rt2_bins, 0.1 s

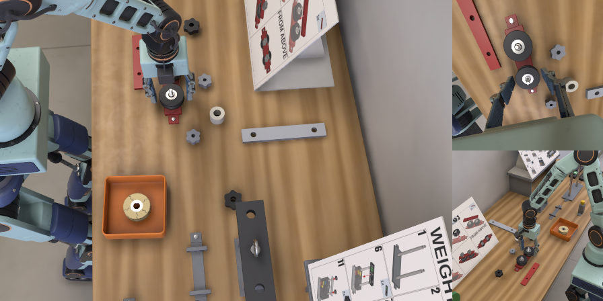R 374 68 37, 1 0 -100, 100 -1 1, 70. Base. Camera 426 -569 1183, 5 39 -92, 100 -10 1

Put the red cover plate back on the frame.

0 126 130 139 128 128 128 176 128 128 128
